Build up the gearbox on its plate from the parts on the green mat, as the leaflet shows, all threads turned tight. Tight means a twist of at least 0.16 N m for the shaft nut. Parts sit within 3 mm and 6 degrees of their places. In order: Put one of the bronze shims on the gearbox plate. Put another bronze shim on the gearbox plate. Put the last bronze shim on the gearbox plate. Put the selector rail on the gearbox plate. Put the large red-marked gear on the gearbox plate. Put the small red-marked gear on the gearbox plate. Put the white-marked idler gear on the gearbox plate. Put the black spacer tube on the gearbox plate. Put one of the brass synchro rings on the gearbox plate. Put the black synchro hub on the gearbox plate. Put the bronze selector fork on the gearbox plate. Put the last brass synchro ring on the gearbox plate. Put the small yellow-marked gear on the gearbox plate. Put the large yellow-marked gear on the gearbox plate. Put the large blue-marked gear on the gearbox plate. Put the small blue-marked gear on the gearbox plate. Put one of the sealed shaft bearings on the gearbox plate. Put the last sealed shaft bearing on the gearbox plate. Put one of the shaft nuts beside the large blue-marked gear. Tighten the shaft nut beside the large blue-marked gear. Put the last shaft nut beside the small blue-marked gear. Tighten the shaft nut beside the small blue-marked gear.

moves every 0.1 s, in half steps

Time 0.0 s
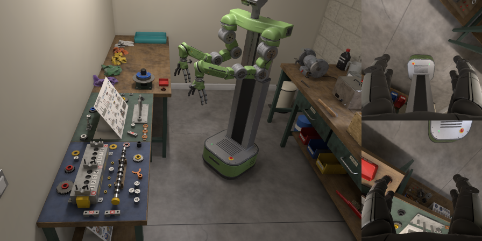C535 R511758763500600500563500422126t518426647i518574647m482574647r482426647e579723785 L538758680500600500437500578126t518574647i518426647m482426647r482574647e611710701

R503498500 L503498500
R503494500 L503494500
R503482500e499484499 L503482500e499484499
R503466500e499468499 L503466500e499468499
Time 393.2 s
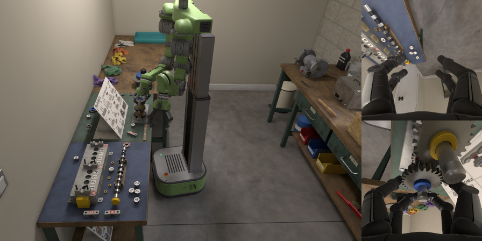C535 R431772697475586544412499453076t519455646i518547646m482504640r482494640e479718739 L477722544491593463597500474064t518540646i518460647m482460646r482540647e499708628

Rt500499500i500501500m500501500r500499500
Rt500499500i500501500m500501500r500499500
Rt500499500m500501499r500499499
Rt500498500i500501500m500502500r500499500
Rt500492500i500506500m500518503r500485503
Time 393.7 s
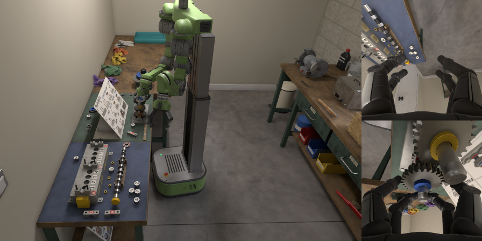C535 R431773697476586544412499453083t519452646i518551646m482506640r482491641e479718739 L477722544491593463597500474064t518540646i518460647m482460646r482540647e499708628

Rt499485500i500513500m500537505r500470505
Ri500516500m500548504r500461505
Rt500494500i500508500m500535502r500467502
Rt500501500i500501500m500518500r500480500
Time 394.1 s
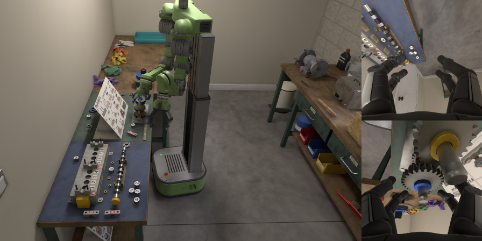C535 R431773697476586544412499453111t518438646i518565646m482550646r482456647e479718739 L477722544491593463597500474064t518540646i518460647m482460646r482540647e499708628

Rt500504501i500495501m500504501r500490500
R500492503t500505501i500495500
R500480503t500505500i500495500
R501470501t500504500i500495500
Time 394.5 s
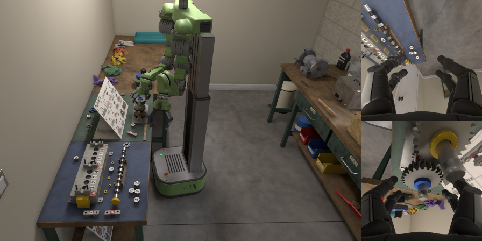C535 R431771697476586544412499453100t518443647i518560647m482554647r482446647e479717739 L477722544491593463597500474064t518540646i518460647m482460646r482540647e499708628

R501466501i500495500
R500472503i500496500
hold
R501496501
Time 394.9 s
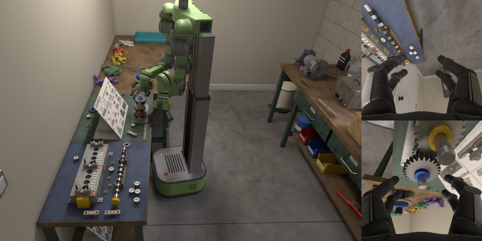C535 R431766697476586544412499453094t518446647i518555647m482554647r482446647e479714739 L477722544491593463597500474064t518540646i518460647m482460646r482540647e499708628

hold
hold
R487482506501486501500t500505500i500494500m500496500r500505500 L521500508
R471462513501470501500t500510500i500490500m500491500r500510500 L543500512
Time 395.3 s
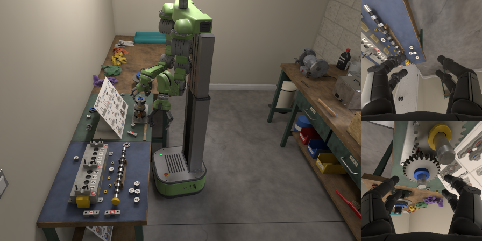C535 R429764698474586544414499449091t518447647i518554647m482553647r482447647e480714740 L478722544491593463597500474064t518540646i518460647m482460646r482540647e499708629

R457442518500454500500i500485500m500486500r500515500e514484530 L564500517
R445430520500444500500t500498500i500499500m500500499r500501500e518484535 L577500522500498500500
R437422520501438501500t500498500i500498500m500499500r500501500e520486531 L571502519
R433422518503436503500t500499500i500501500m500501500e520486525 L553502514e507502510
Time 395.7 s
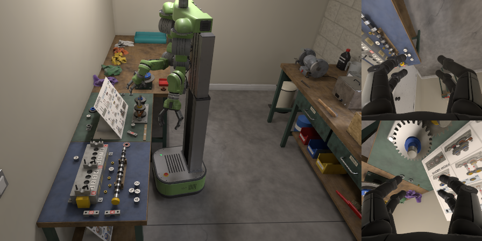C535 R418750701459586530440499420079t518451647i518546647m482546647r482455647e483711746 L493723548490592463597500475064t518540646i518460647m482460646r482540647e503708634

R430422512500434503500t500504500e511492512 L528500507501500499500e504500504
R427422506500434503500t500509500i500487499m500488499r500512499e513490502 Le500500500
R426424502501434504500t500524497i500465493m500465493r500535493e502486490 L500500500e500502497
R424426496503436503500t500504500i500495500m500494500r500505500
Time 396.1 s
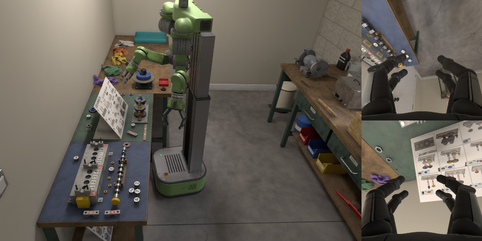C535 R402733702449586507485499401055t518462646i518533646m482534646r482467646e486708747 L496723548491593464597500475064t518540646i518460647m482460646r482540647e503709634

R424430493500436503500t500494500i500512501m500511501r500489501
R423432492500434503500
R421434491500434503500
R417434489500434503500e414480467
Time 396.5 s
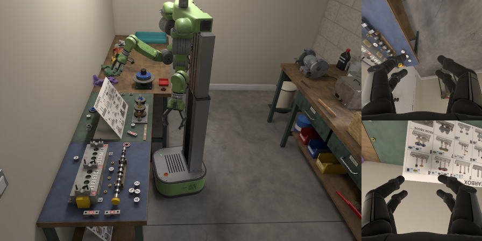C535 R385719699451585482533499406070t518456646i518543647m482543647r482457647e475704740 L496723548491593464597500475064t518540646i518460647m482460646r482540647e503709634

R416438490498434504500e397480472
R417442492498434504500e389470482
R418444496498434504500
R418442499498434504500
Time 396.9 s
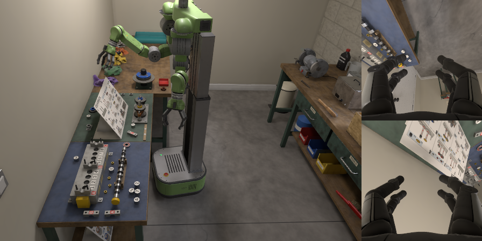C535 R366706696464584459574499432072t518456646i518544647m482544647r482456647e451697736 L496723548491593464597500475064t518540646i518460647m482460646r482540647e503709634

R418446502497436503500
R419448500497436503500 L503498503
R426452502497440503500
R432458502497446503500
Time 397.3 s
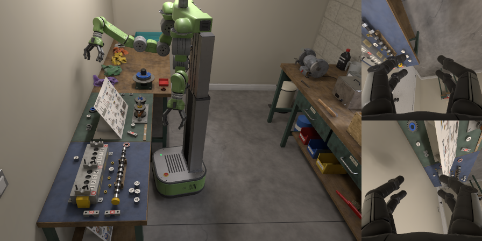C535 R349694696486583445597499474072t518456646i518544647m482544647r482456647e426678737 L496723548491593464597500475064t518540646i518460647m482460646r482540647e503709634

R440464503499454501500
R450470502499460501500
R470480500500474503500
R492492500500490503500
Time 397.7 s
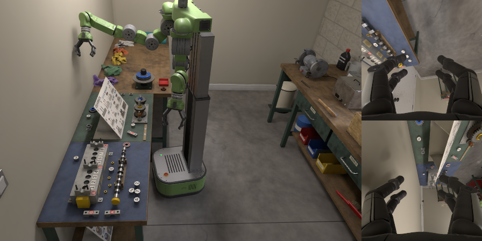C535 R338688697502582442600499503072t518456646i518544647m482544647r482456647e411659738 L496723548491593464597500475064t518540646i518460647m482460646r482540647e503709634

hold
hold
hold
hold
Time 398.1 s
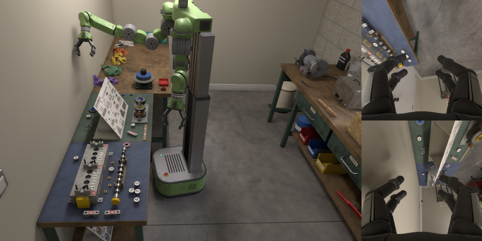C535 R339688697502582442600500504072t518456646i518544647m482544647r482456647e411660738 L496723549491593464597500475064t518540646i518460647m482460646r482540647e503709634

hold
L499496499
hold
hold
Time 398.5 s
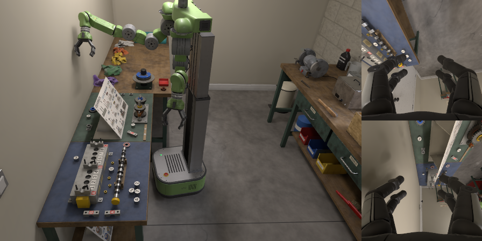C535 R338688696502582442600500504072t518456646i518544647m482544647r482456647e411660738 L496722548491593464597500475064t518540646i518460647m482460646r482540647e503708634

hold
L503502503
R501506501e493508498 L501506501e500504503
R501514501e493516498 L501512501e500510500
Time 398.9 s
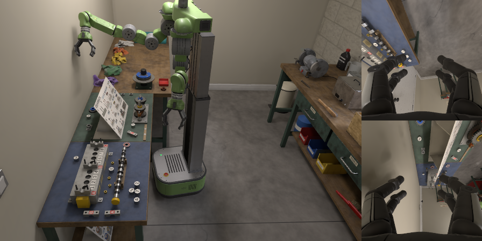C535 R338688696502582442600500504072t518456646i518544647m482544647r482456647e411661738 L496723548491593464597500475064t518540646i518460647m482460646r482540647e503709634

R501520501e496520498 L501518501e500520500
R503524500500500500500e497524500 L501526501e500526500
R504530502e499528499 L503532500e500530503
R504534502e500532500 L503536500e500532503
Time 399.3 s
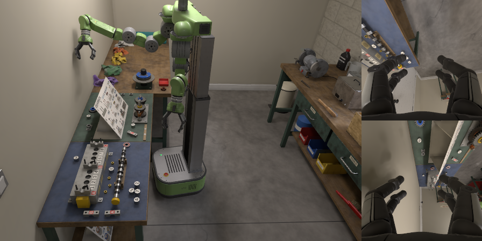C535 R338694696502582442600500504072t518456646i518544647m482544647r482456647e411666738 L496729548491593464597500475064t518540646i518460647m482460646r482540647e503714634

R503534503e497532500 L503534500e500532503
R501530501e497530500 L501528501e500530500
R501528501e497528500 L503528503e500530500
R503528500e499528499 L501528501e500530500
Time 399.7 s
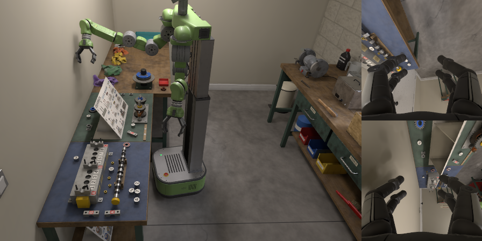C535 R338702696502582442600500504072t518456646i518544647m482544647r482456647e411673738 L496736548491593464597500475064t518540646i518460647m482460646r482540647e503721635

R504528502e499528499 L503530500e500530500
R504528502e497530500 L503530500e500530500
R504526502e497528500 L501528501e500530500
R501528501e497528500 L501528501e500530500
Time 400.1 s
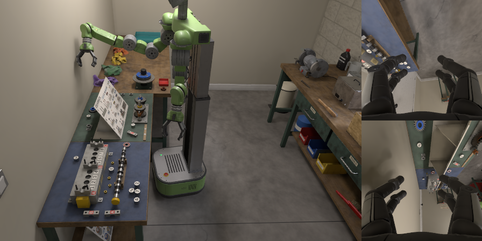C535 R339708696502582442600500504072t518456646i518544647m482544647r482456647e411679738 L496743548491593464597500475064t518540646i518460647m482460646r482540647e503727635

R501528501e497528500 L501526501e500530500
R501528501e497528500 L501526501e500530500
R503526500e499526499 L503526500e500530497
R504530502e499530499 L503530500e500530500
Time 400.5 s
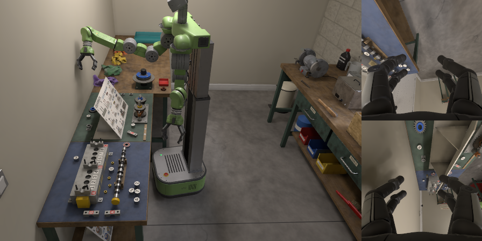C535 R338714696502582442600500504072t518456646i518544647m482544647r482456647e411686738 L496749548491593464597500475064t518540646i518460647m482460646r482540647e503734634

R504526502e497528500 L503528500e500530500
R503526503e497528500 L501526501e500530500
R501526501e497528500 L503528503e500530500
R501528501e497528500 L501528501e500530500
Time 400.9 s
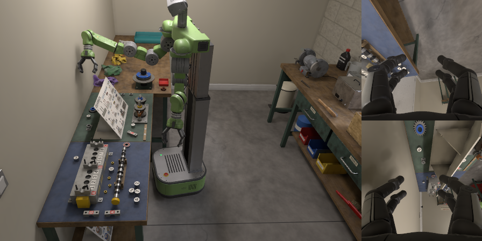C535 R338721696502582442600500504072t518456646i518544647m482544647r482456647e411692738 L496755548491593464597500475064t518540646i518460647m482460646r482540647e503740635

R503528500e499528499 L501528501e500530500
R503530500e499530499 L501530501e500530500
R503530500e497530500 L503532500e500530500
R503526503e497528500 L503526500e500528497
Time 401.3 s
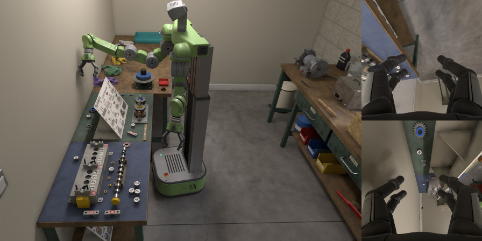C535 R338727696502582442600500504072t518456646i518544647m482544647r482456647e411699738 L496762548491593464597500475064t518540646i518460647m482460646r482540647e503747635

R503526503e497528500 L501526501e500528500
R501528501e499528499 L501528501e499530501
R503526500e499526499 L501528501e500530500
R503526500e499528499 L503528500e499530499
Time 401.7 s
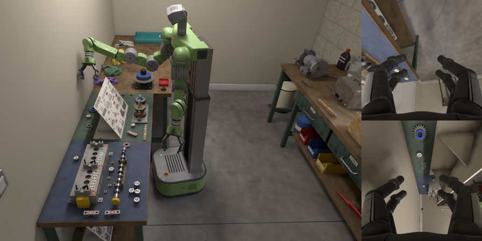C535 R338733696502582442600500504072t518456646i518544647m482544647r482456647e411705738 L496768548491593464597500475064t518540646i518460647m482460646r482540647e503753635

R503530500e497530500 L503528500e500530500
R503528503e497530500 L501526501e500528500
R503526503e497528500 L501526501e499528501
R501528501e499528499 L501530501e499530501
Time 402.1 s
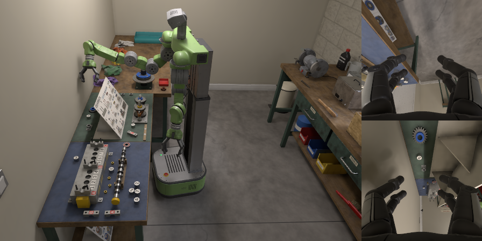C535 R338740696502582442600500504072t518456646i518544647m482544647r482456647e411711738 L496774548491593464597500475064t518540646i518460647m482460646r482540647e503759635

R503526500e499526499 L501528501e499530499
R503526500e499526499 L501526501e499530499
R503528500e497528500 L503528500e500530500
R501530501e497530500 L503530500e500530500
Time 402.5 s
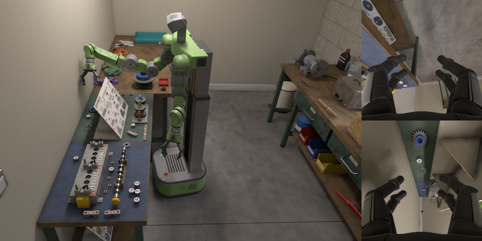C535 R338746696502582442600500504072t518456646i518544647m482544647r482456647e411717738 L496780548491593464597500475064t518540646i518460647m482460646r482540647e503766634

R503530503e497530500 L501530501e500530500
R503528503e499530499 L501528501e500530500
R503528500e499528499 L501528501e500530500
R503526500e497528500 L501528501e500528500
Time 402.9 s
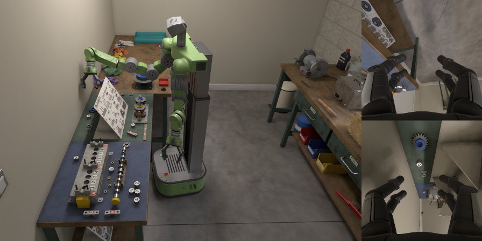C535 R338753696502582442600500504072t518456646i518544647m482544647r482456647e411724738 L496787548491593464597500475064t518540646i518460647m482460646r482540647e503772634

R501526501e497528500 L501528501e500528500
R501528501e497528500 L503528500e500528500
R501526501e499526499 L503526500e499528499
R503526500e499526499 L501526501e499528499
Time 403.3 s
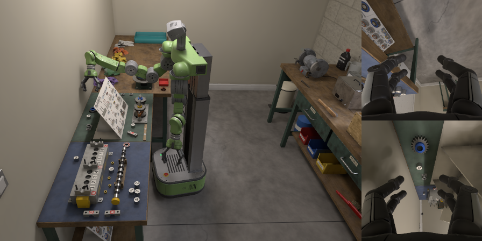C535 R338759696502582442600500504072t518456646i518544647m482544647r482456647e411730738 L496793548491593464597500475064t518540646i518460647m482460646r482540647e503778635

R503524500e499526499 L501524501e499528499
R504526502e499528499 L501526501e500528500
R503526503e497528500 L501526501e500526500
R501526501e497526500 L501528501e500526500
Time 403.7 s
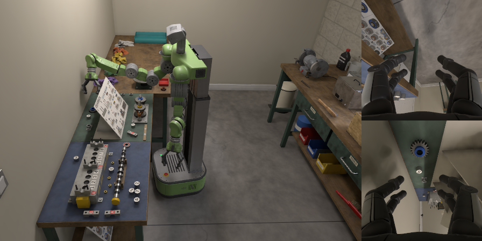C535 R339765696502582442600500504072t518456646i518544647m482544647r482456647e411736738 L496799548491593464597500475064t518540646i518460647m482460646r482540647e503784635

R501524501e496524498 L501524499e499526499
R503524500e497524500 L501524499e499526499
R503524500e497524500 L501524501e500526500
R503524500e497524500 L501524501e500526500
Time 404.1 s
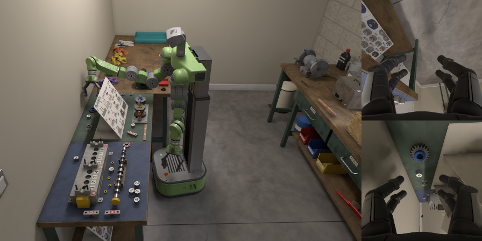C535 R338770696502582442600500504072t518456646i518544647m482544647r482456647e411742738 L496804548491593464597500475064t518540646i518460647m482460646r482540647e503790634

R501524501e497526500 L501524501e500526500
R501524501e497526500 L501526501e500526500
R501524501e497526500 L501526501e500526500
R501524501e497524500 L501524501e500526500
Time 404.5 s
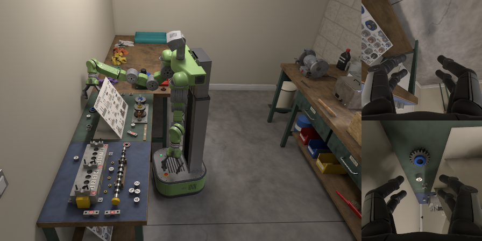C535 R338776696502582442600500504072t518456646i518544647m482544647r482456647e410747738 L496810548491593464597500475064t518540646i518460647m482460646r482540647e503795634

R503524500e497524500 L503524500e500526500
R504520502e497522500 L503520500e500524497
R503514503e497518500 L501514501e500518497
R501506501e497510500 Le500512497
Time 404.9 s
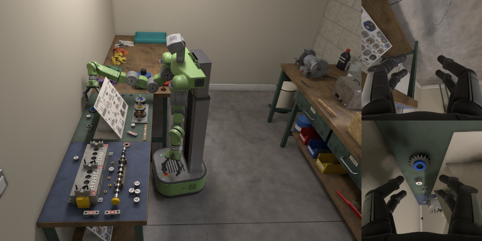C535 R339780696502582442600500504072t518456646i518544647m482544647r482456647e410752738 L496815548491593464597500475064t518540646i518460647m482460646r482540647e503800634

L501502501
hold
hold
hold
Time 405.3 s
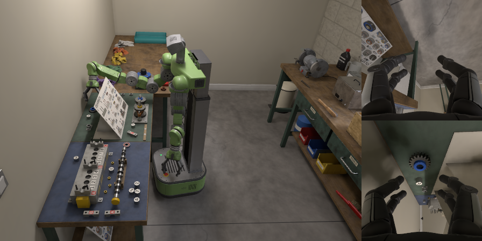C535 R338780696502582442600500504072t518456646i518544647m482544647r482456647e410752738 L496815548491593464597500475064t518540646i518460647m482460646r482540647e503801634

R500522492500494500500
R499548484503490500500
R498564477503486500500e488536484 Le500498500
R498568474503486500500
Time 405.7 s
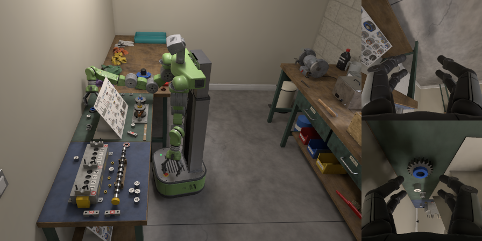C535 R338791693507583444599499512072t518456646i518544647m482544647r482456647e409756736 L496815548491593464597500475064t518540646i518460647m482460646r482540647e503801634

R499558484501492501500
R502538496
R504520502
Re494514500
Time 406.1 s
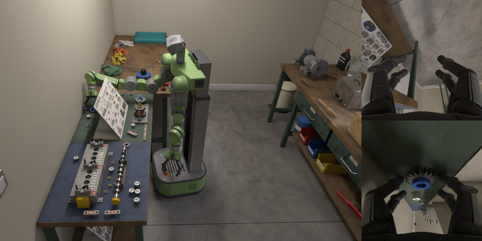C535 R338798691508583444599500514072t518456646i518544646m482544647r482456647e408762734 L496815548491593464597500475064t518540646i518460647m482460646r482540647e503801634

hold
hold
Rt500503500i500497500m500497500r500503500
Rt500509500i500491500m500492500r500508500
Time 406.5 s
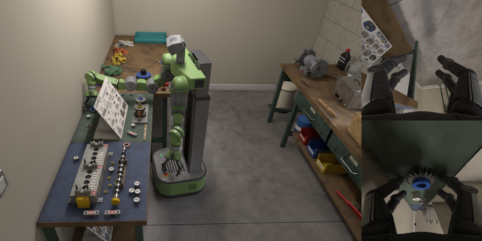C535 R338798691508583445599500514070t518457646i518544646m482543647r482457647e408762734 L496815548491593464597500475064t518540646i518460647m482460646r482540647e503801634

Rt500512500i500488500m500488500r500512500
Rt500512500i500488500m500488500r500512500
Rt500498500i500488500m500488500r500512500
Ri500500501m500488500r500512500
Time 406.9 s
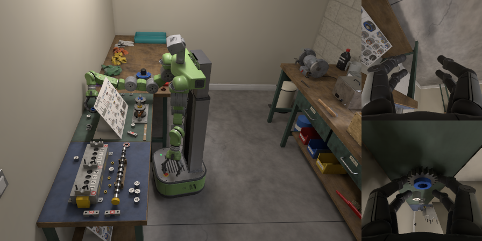C535 R338798691508583445599500514060t518463647i518539646m482529647r482471647e408762734 L496815548491593464597500475064t518540646i518460647m482460646r482540647e503801634

Rm500488500r500512500
Ri500501500m500488500r500512500
Rt500501500i500499500m500494500r500506500
Rt500513498i500481497m500486494r500514494
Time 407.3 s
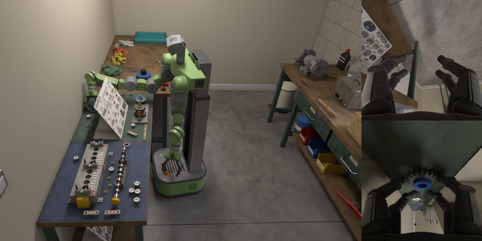C535 R338798691508583445599500514062t518461647i518539646m482518647r482483647e408762734 L496815548491593464597500475064t518540646i518460647m482460646r482540647e503801634

Rt500526494i500465490m500474485r500526485
Rt500532490i500453483m500466478r500534478
Ri500456483m500476485r500524485
Rt500533489i500452481m500475486r500525486
hold
R501500501
R501496501m500475484r500525484
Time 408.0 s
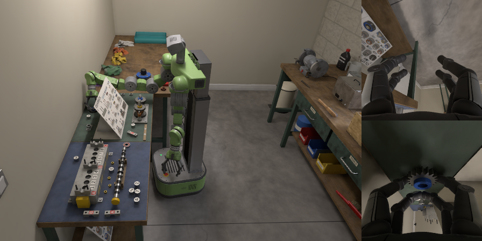C535 R338798691508583445599500514053t518467646i518536646m482505641r482495641e408762734 L496815548491593464597500475064t518540646i518460647m482460646r482540647e503801634

R500488503
R501480504
R504474507t500529491i500456484m500478487r500522487
R505476509t500532489i500452481m500474484r500526484
